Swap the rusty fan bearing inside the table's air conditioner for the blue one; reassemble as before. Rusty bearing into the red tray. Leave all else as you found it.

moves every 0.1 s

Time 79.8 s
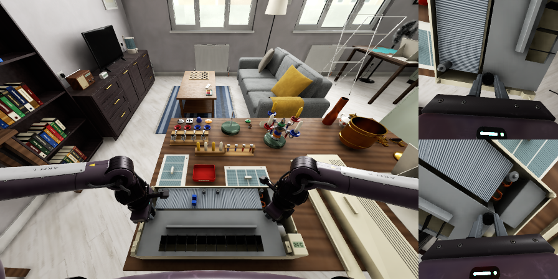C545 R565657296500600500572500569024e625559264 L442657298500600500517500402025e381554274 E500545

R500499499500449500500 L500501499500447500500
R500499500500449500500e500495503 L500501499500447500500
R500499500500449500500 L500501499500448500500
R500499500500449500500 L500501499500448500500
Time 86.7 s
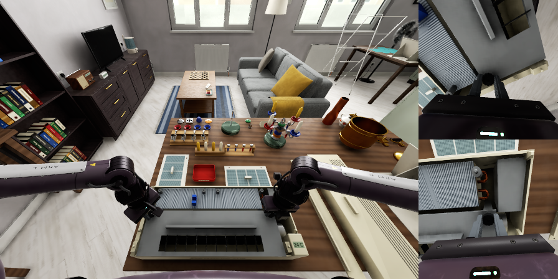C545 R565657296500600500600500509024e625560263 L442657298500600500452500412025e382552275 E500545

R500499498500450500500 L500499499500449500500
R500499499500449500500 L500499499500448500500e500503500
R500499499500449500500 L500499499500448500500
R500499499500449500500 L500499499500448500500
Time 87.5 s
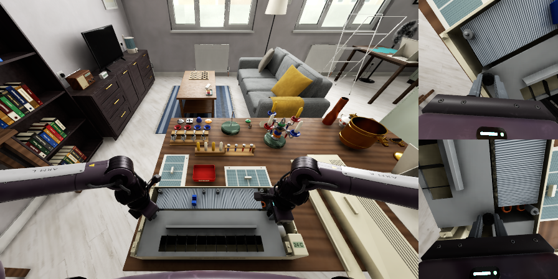C545 R565657296499600500494500600024e625558264 L442657298500600500588500452025e381555273 E500545

R501498499501449499500 L500498499500448500500
R501498499501449500500e498495503 L500498499500448500500
R501498499500449500500 L500498499500448500500e500501500
R501498499500449500500 L500498499500448500500
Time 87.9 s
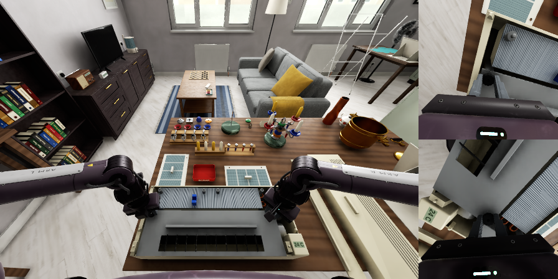C545 R565657295500600500426500567024e624556265 L442657298500600500596500528025e380557272 E500545

R500498500501449500500 L500497499500448500500
R500498500501448500500 L500497499500448500500
R500497500500449500500 L500497499500448500500e501500501
R500497500501449500500 L500497499500448500500
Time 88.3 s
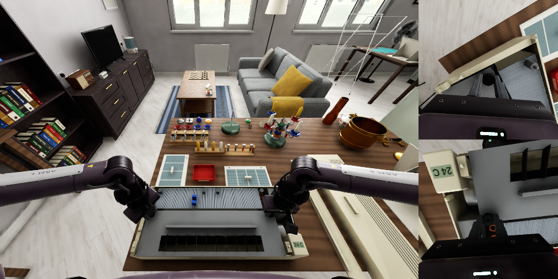C545 R565657295500600500400500506024e624555265 L442657298500600500556500583025e380558272 E500545

R500497500501449500500 L500497499500448500500
R500497500500449500500 L500497499500448500500
R500497500500449500500 L500497499500448500500
R500498499501449500500e499494503 L500497499500448500500e501501501
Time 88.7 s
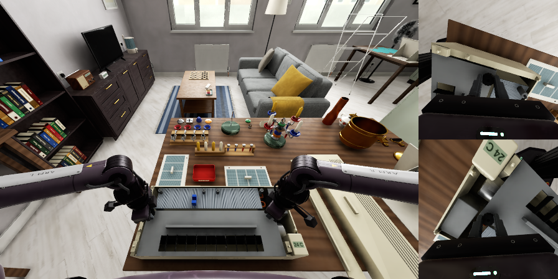C545 R565656296500600500431500427024e624554266 L442656298500600500471500596025e379559271 E500545

R500499499501449500500 L499500499500448500500
R500499499500449500500 L500500499500448500500
R500499499499449500500 L500500498500448500500
R500499499500449500500 L500499499500448500500e501500502
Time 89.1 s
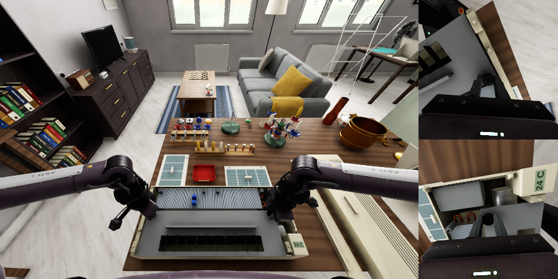C545 R565656296500600500502500400024e624553266 L442656298500600500412500547025e379561270 E500545

R500499499500449500500 L500499499500448500500
R500499499500452500500e497494506 L500499499500451500500
R500500499500470500500 L500499499500470500500
L500499499500489500500
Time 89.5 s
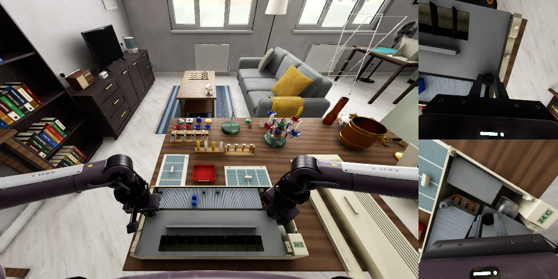C545 R565656296500600500554500416024e623550267 L442656298500600500400500492025e379561271 E500545

hold
R500499499
R500498499500500500500 L500498499
R500491499 L499491499
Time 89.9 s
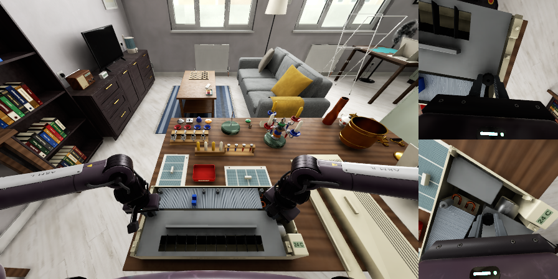C545 R565655296500600500554500416024e623550267 L442655298499600500400499492025e379561271 E500545

R499484500500501500500 L501484501501501500500
R495480503500505500500 L510482509501506500500
R490481507500510500500 L519485518500511500500e515491527
R486487511500513500500 L526492526500514500500e524488537
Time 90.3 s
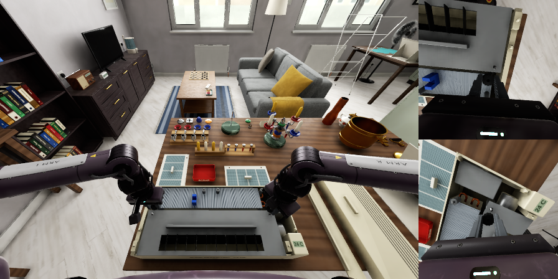C545 R562647299500600500545500411024e623548268 L448648304500600501400500503025e382558276 E500545

R484493513500515500500 L528501529500515500500
R484496513500516500500 L522509521500512500500
R483496511500516500500 L513514510500507499500
R482495511501516500500 L505509502501503499500
